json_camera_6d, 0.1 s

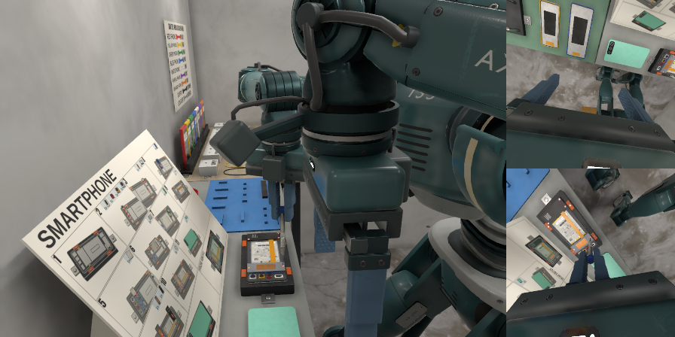R 51 77 607, 5 93 35, 91 10 -40, 13. L 74 95 300, 5 94 35, -1 -35 94, 110. Base. Camera 1248, -5 -94 -35
{"right": {"position": [0.051, 0.077, 0.607], "rotation": [0.408, -0.342, 0.847, 0.911, 0.101, -0.399], "gripper": 0.013}, "left": {"position": [0.074, 0.095, 0.300], "rotation": [-0.999, 0.051, 0.007, -0.011, -0.350, 0.937], "gripper": 0.110}, "base": [0.000, 0.000, 0.000]}

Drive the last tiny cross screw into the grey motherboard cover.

{"right": {"position": [0.051, 0.071, 0.605], "rotation": [0.414, -0.338, 0.845, 0.909, 0.103, -0.404], "gripper": 0.000}, "left": {"position": [0.074, 0.095, 0.300], "rotation": [-0.999, 0.051, 0.007, -0.011, -0.350, 0.937], "gripper": 0.110}, "base": [0.000, 0.000, 0.000]}
